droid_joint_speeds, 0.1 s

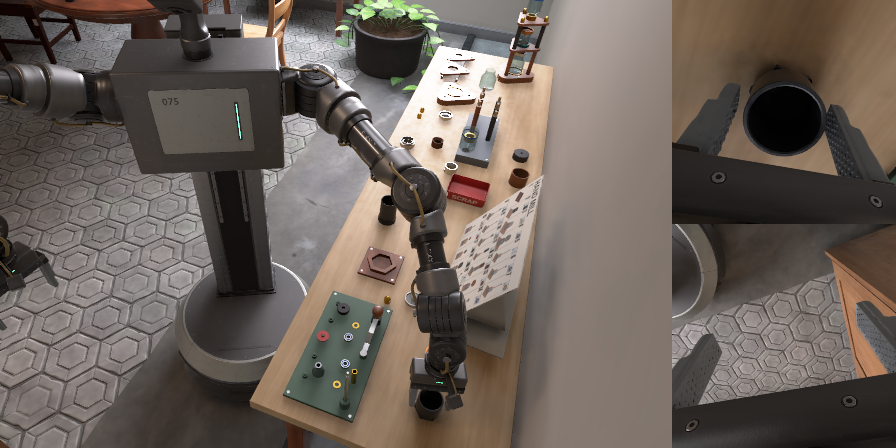R joints -48 140 31 119 -51 14 102, 458 -357 960, 0 0 -100, 83 -56 0, 110. L joints 82 33 -121 43 -51 19 -82, 655 467 757, 14 -3 -99, -21 -98 0, 69. Torso joints 711. Base. Camera 1087 178 1764, -70 10 -70, 11 99 3

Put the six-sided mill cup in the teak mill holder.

[0.01, 0.00, 0.00, 0.01, 0.00, 0.00, 0.00, 0.00, 0.02, 0.01, 0.00, 0.02, -0.01, -0.01, 0.00, 0.56, 0.000, 0.000, 0.000, 0.00]
